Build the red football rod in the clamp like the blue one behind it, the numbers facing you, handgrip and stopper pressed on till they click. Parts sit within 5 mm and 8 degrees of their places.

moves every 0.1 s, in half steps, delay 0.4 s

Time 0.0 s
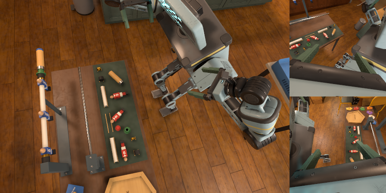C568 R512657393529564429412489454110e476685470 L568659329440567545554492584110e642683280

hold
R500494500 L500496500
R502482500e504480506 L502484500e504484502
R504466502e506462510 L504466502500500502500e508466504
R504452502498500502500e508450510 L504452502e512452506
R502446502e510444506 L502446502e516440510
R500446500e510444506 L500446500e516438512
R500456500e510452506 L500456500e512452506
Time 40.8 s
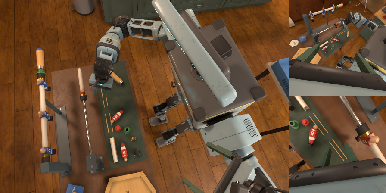C568 R465737339484595472402489518041e489699429 L551632252445567550561492579110e629651200

R561546461494534494500
R557544461494532496500
R549538469496528496500
R535526477496520496500
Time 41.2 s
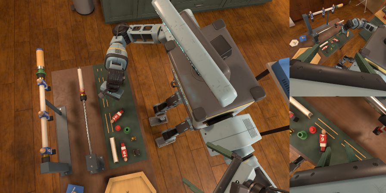C568 R477745331481594473410494543041e490707423 L551632252445567550561492579110e629651200

R518516488498510498500
hold
R500500500
hold
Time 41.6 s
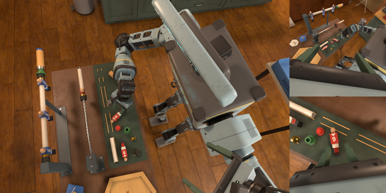C568 R489754324478594474422499562041e493717414 L551632251445567550561492579110e629651200

R500502498
R496518494
R492536492
R490540490
R490534490
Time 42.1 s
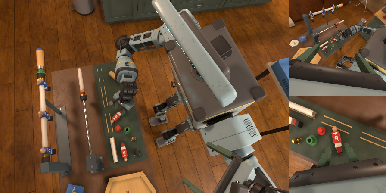C568 R490755323478594474424500564041e494720412 L551632252445567550561492579110e629651200

R492530492
R494528494
R496518496
hold
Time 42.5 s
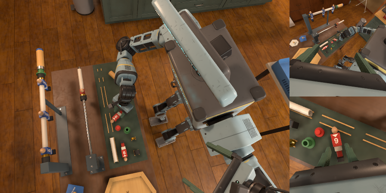C568 R489762321478594474423500564041e496722412 L551632252445567550561492579110e629651200

hold
R500500500500502500460
R500500500500502500460
R500500500500500500460
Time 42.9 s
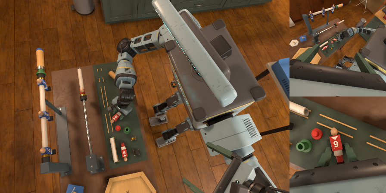C568 R487767319478594474423500564041e497723411 L551632252445567550561492579110e629651200

hold
hold
hold
R500474500
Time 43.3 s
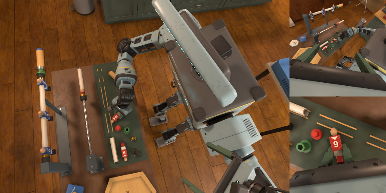C568 R487767319478594474424500565027e497723411 L551632252445567550561492579110e629651200

R498448506
R485440528498506502500
R473446553498512504500
R464454573498516506500e494466566
R460462583498518508500
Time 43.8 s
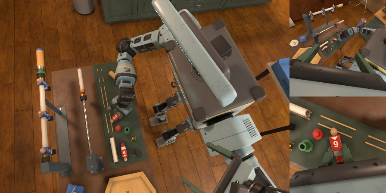C568 R487763319478594474424500565027e496723411 L551632252445567550561492579110e629651200

R456468587498520508500
R456468587498520508500
R458468585496518508500
R458468585496518508500
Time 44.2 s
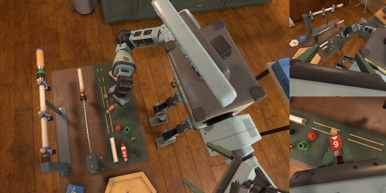C568 R481752332472593475430499572027e495717420 L550632252445567550561492579110e629651200

R454468587496520508500
R452470587496520510500
R450472587494522512500
R448476585494522512500
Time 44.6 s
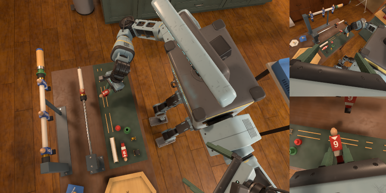C568 R471745351463590477441497581027e499709437 L551632252445566550561492579110e629651200

R442480583494520510500e537446553
R438486579494516508500
R430494572494516508500
R424504564494516508500
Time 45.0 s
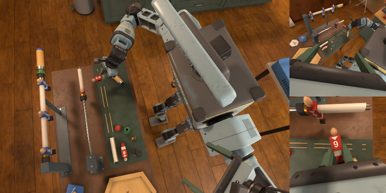C568 R461739370453586480455496589027e507699453 L551632252445567550561492579110e629651200

R427510546494514508500
R433510528496512508500
R448508501498508506500
R462506483
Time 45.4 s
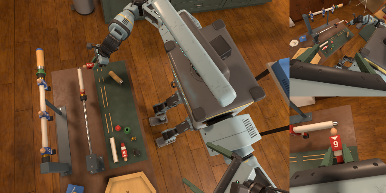C568 R446737386446582483467498595027e514689463 L551632252445567550561492579110e629651200

R480502484
hold
R500500500
hold
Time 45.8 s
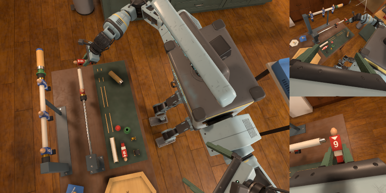C568 R434739391441579484474500597027e513692461 L551632252445567550561492579110e629651200

hold
R502500496
R504500490
R504500488
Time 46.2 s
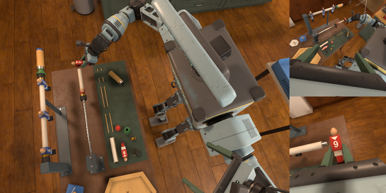C568 R431739389441579485475500597027e511694459 L551632252445567550561492579110e629651200

R502500490
R502500490
R502498488
R502498488
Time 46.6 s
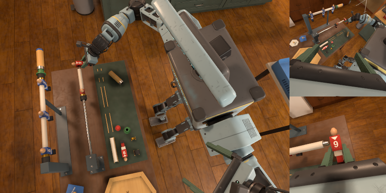C568 R432740387441579485475500597027e510694459 L551632252445567550561492579110e629651200

R502500488
R502500492
hold
hold
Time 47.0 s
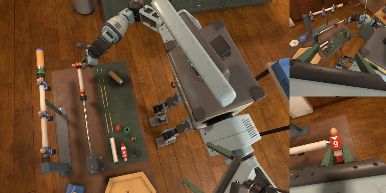C568 R432739385441579485475500597027e509695457 L551632252445567550561492579110e629651200

R507500478
R511500458
R513500452
R511500458500500500513e481512476
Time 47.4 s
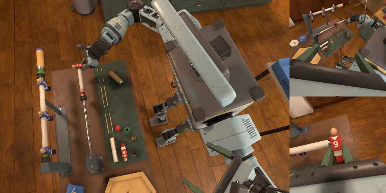C568 R433740384441579485475500597027e509696456 L551632252445567550561492579110e629651200

R507500476
hold
hold
hold
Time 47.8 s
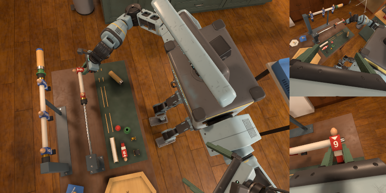C568 R435739376441579485475500597027e506700452 L550632251445567550561492579110e629651200

hold
hold
R516480502
R532460503500498498495
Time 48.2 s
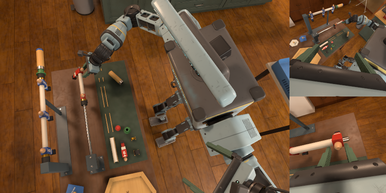C568 R436739374441579485475500597040e504700451 L551632252445567550561492579110e629651200

R540462489504492498500
R541478467510486496500
R537498441514478492500
R532512425516472490500
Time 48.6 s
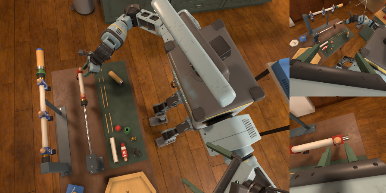C568 R438736374441579484474500597039e505700451 L550632252445567550561492579110e629651200

R532520419514468490500
R532518421514468492500
R532518421514468492500e465512437
R532518419514468492500
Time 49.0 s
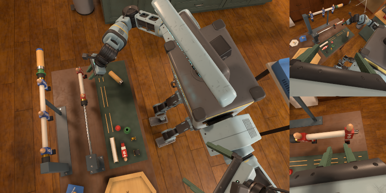C568 R446733365446583483462494592035e502699448 L551632252445567550561492579110e629651200

R532520419512468492500
R534520419512466492500
R534518421510466492500
R534518419510466492500
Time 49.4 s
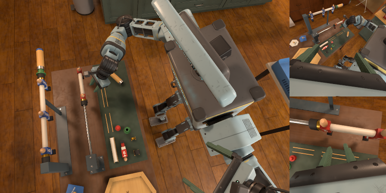C568 R453737348456588481440487579035e494704435 L551632252445567550561492579110e629651200

R532518419508466494500
R532520419508466494500
R532518421506466494500
R532516421506466494500
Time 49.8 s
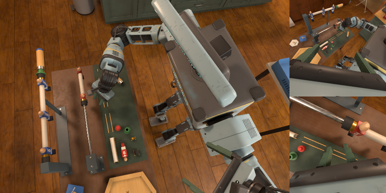C568 R461741330466592479422485560035e488706419 L551632252445567550561492579110e629651200

R534518421506464494500
R532518421504464494500
R534518421502466492500
R532516421502466494500
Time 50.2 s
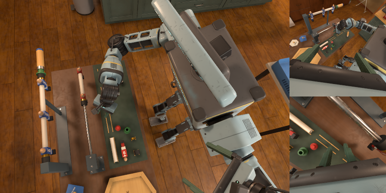C568 R468745313476594477408486537035e485707403 L551632252445567550561492579110e629651200

R532516421502464496500
R532516421500464494500
R532516423500466494500
R530516431500470496500
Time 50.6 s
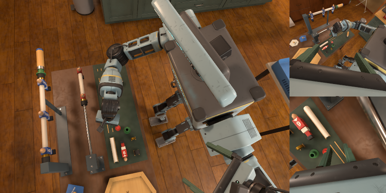C568 R475749295487596475401490511035e485707387 L551632252445567550561492579110e629651200

R523512447498476498500
R515508464498484498500
R506502482498492498500
hold
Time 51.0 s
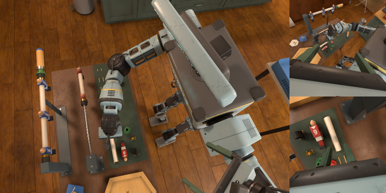C568 R482753278498597474401494484035e488706371 L551632252445567550561492579110e629651200

hold
hold
R500520494
R500538490
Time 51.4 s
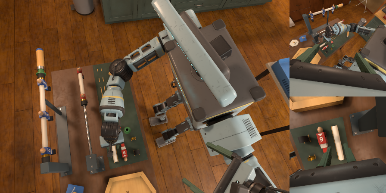C568 R485754271502596474404495474035e491705363 L551632252445567550561492579110e629651200

R502542488
R500536488
R500534490
R500530492
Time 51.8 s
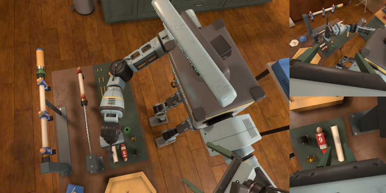C568 R485757271502596473404495474035e491706363 L551632252445567550561492579110e629651200

R500516496
hold
R500500500
R500500500500500500464
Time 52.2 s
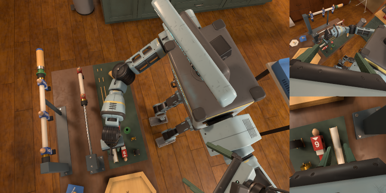C568 R486765268502596473404495474035e494708360 L551632252445567550561492579110e629651200

hold
hold
hold
hold
hold
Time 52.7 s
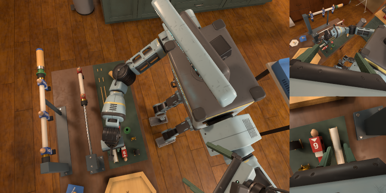C568 R486766268502596473404495474033e495709359 L551632252445567550561492579110e629651200

R500474502
R498448508
R489444536
R482458568500500502500
R474470591
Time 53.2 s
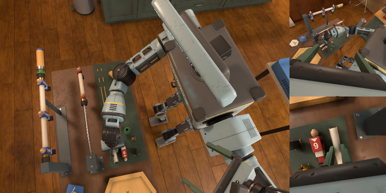C568 R486766268502596473404495474019e495709359 L551632252445567550561492579110e629651200

R474480599500500502500
R474484601
R474484601500500502500
R474484599
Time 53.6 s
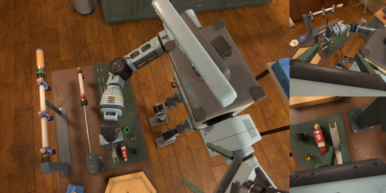C568 R483756276501596473404494474019e489706368 L551632251445566550561492579110e629651200

R472486599500500502500
R472486599
R470484601500500502500
R470486599500500502500
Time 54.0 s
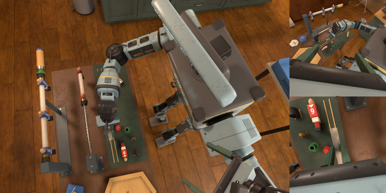C568 R477752297499596472404492474019e484706390 L551632252445566550561492579110e629651200

R466486597500500502500
R464484597500500502500
R462486597500500504500
R460486595
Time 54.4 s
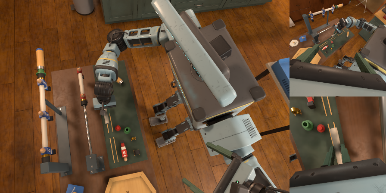C568 R471748320497596472404490475019e484703411 L551632252445566550561492579110e629651200

R456486595500500502500
R454486593500500502500
R452488593500500502500
R450486593500500504500
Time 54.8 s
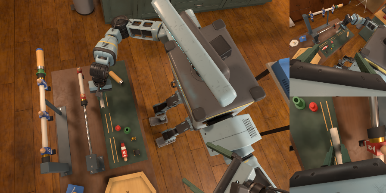C568 R463745341495596472404488475019e489699430 L551632252445566550561492579110e629651200

R448486591
R448486593500500504500
R448486593
R450488591500500502500
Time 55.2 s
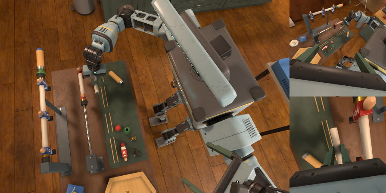C568 R453742362494596472404486474019e496693444 L551632252445567550561492579110e629651200

R448488591500500502500
R448488579500500504500
R448490567
R453494529
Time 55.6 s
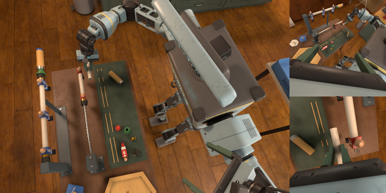C568 R443740379492595471405484474019e501689452 L551632252445567550561492579110e629651200

R460500495
R478502485
hold
R500498500
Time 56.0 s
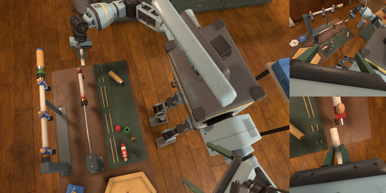C568 R430737399490595471405482474019e502687454 L551632252445567550561492579110e629651200

hold
hold
R500500494
R502500490
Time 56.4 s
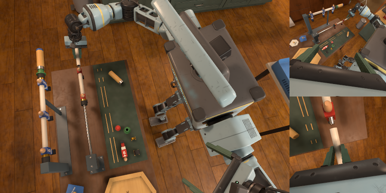C568 R425737398490595471405482474019e499688450 L550632251445567550561492579110e629651200

R502500490
R502500490
R502500488
R504500488
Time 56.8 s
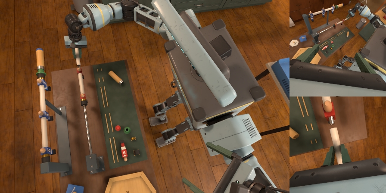C568 R425737398490595471405482474019e499688450 L550632252445567550561492579110e629651200

R504500488
R502500490
R502500492
hold
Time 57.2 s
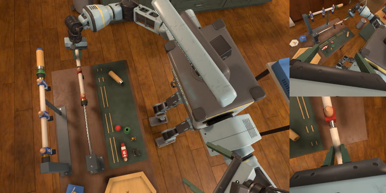C568 R425737396490595471405482474019e498688449 L551632252445567550561492579110e629651200

R500500500
hold
R500500496
R504500480
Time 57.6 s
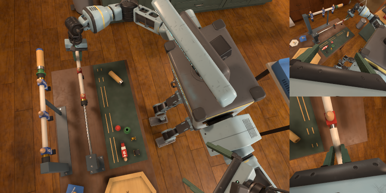C568 R426737393490595471405482474019e498688449 L551632252445567550561492579110e629651200

R509500462
R513500448
R515500442
R515500438e486500482
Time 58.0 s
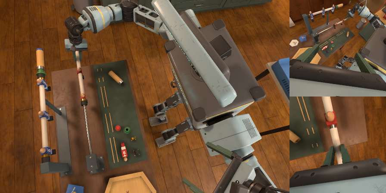C568 R426737393490595471405482474019e498688449 L551632252445567550561492579110e629651200

R515500440
R515500440
R515500440
R515500440
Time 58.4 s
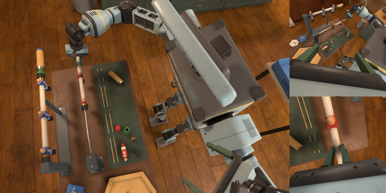C568 R428737385490595471405482474019e496690446 L551632252445567550561492579110e629651200

R515500442
R513500448
R509500460500500500515
R507500478
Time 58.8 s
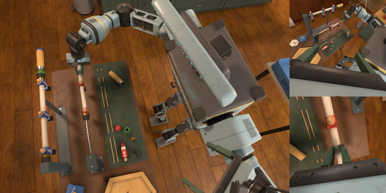C568 R432737370490595471405482474019e492690440 L551632252445567550561492579110e629651200

R502500492
hold
hold
hold
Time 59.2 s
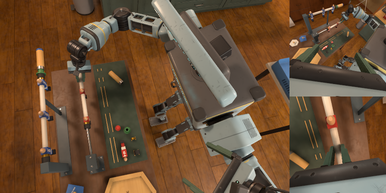C568 R435737359490595471405482474023e489692435 L551632252445567550561492579110e629651200

R506472508
R518446510500500500508
R548450489498500498500
R579474462498500494500
R585494440
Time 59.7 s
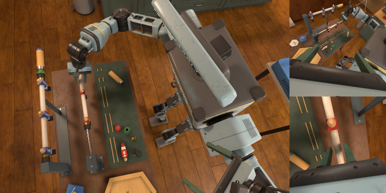C568 R435737358490595471405482474034e489692434 L551632252445567550561492579110e629651200

R582508428500500496500
R576518420498500494500
R570520416498500492500
R566524414498500492500
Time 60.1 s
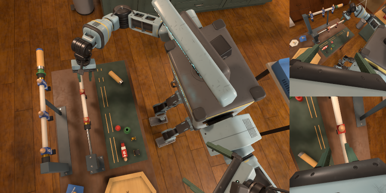C568 R445728355491595470405483475042e490689437 L551632252445567550561492579110e629651200

R564526413498500492500
R562526413498500494500
R562528411498500494500e486520426
R560528411498500494500
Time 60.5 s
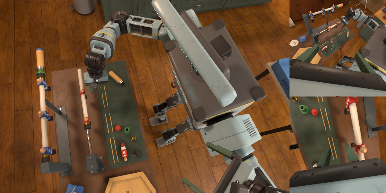C568 R462731339495595470404487475042e486694428 L551632252445567550561492579110e629651200

R558528413498500496500
R558530411498500494500
R554532409498500494500
R550534407498500494500
